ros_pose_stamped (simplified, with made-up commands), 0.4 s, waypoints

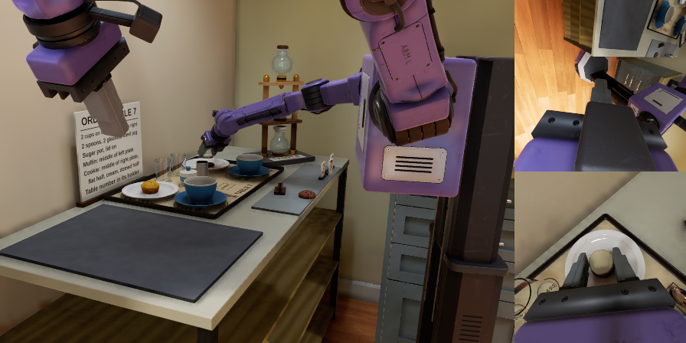R 650 -668 66, 50 -55 -67, -74 -67 0, 45. L 458 481 368, -7 -53 -85, -22 -82 53, 0. Base. Camera 201 1000 464, 15 -95 -26, -99 -16 2
right_pose: {position: {x: 0.6501, y: -0.6678, z: 0.0664}, orientation: {x: 0.836, y: -0.368, z: 0.372, w: 0.165}}
right_gripper: {position: 0.0452}
left_pose: {position: {x: 0.4577, y: 0.4809, z: 0.3681}, orientation: {x: 0.953, y: -0.117, z: -0.001, w: 0.278}}
left_gripper: {position: 0.0000}
base: {forward: 0.0000, left: 0.0000, turn_left: 0.000}

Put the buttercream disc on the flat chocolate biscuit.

right_pose: {position: {x: 0.6500, y: -0.6682, z: 0.0462}, orientation: {x: 0.836, y: -0.368, z: 0.372, w: 0.165}}
right_gripper: {position: 0.0441}
left_pose: {position: {x: 0.4576, y: 0.4808, z: 0.3681}, orientation: {x: 0.953, y: -0.117, z: -0.001, w: 0.278}}
left_gripper: {position: 0.0003}
